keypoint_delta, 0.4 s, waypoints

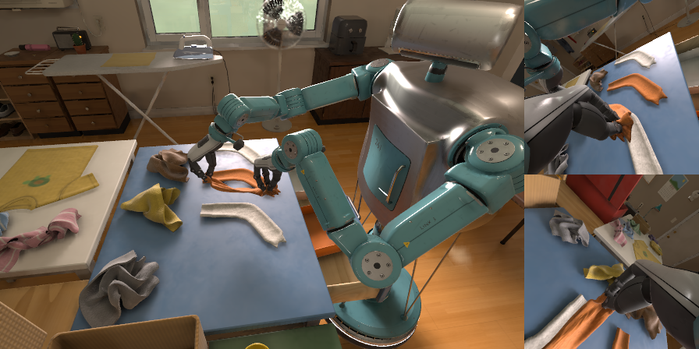R -164 526 638, 4 100 1, -99 4 -15, 0, tips 14 40 125, 22 48 125, 5 50 125. L 19 526 596, -2 100 1, 74 2 -68, 0, tips 15 -39 125, 22 -51 126, 4 -48 126. Base. Camera 785, 0 63 78, 100 -1 0

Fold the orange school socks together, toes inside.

R500501501499500498499499499t506540477i496475486m500487493 L499499500504501496498500502t505460477i496528484m502515491 B499398501
